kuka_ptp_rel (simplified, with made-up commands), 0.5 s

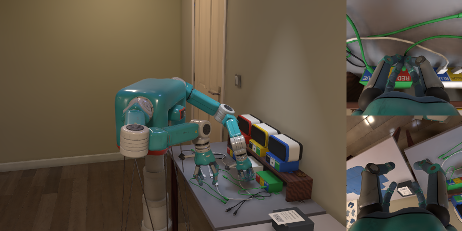R joints 43 84 -45 135 78 -81 10, 348 -332 215, 16 2 -99, 62 78 12, 55, tips 0 -34 123, 34 0 123, 0 34 123, -34 0 123. L joints 60 22 -77 82 47 -83 62, 474 95 29, 24 16 -96, -95 25 -20, 2, tips 0 6 122, 6 0 121, 0 -10 122, -9 0 122. Torso joints 507. Base. Camera 569 -1514 816, -28 92 -27, 96 29 -1

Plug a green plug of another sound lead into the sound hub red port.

L: PTP_REL {A1 0.04, A2 0.01, A3 0.21, A4 -2.00, A5 0.22, A6 1.19, A7 -1.63}
L: GRIP(0.0)
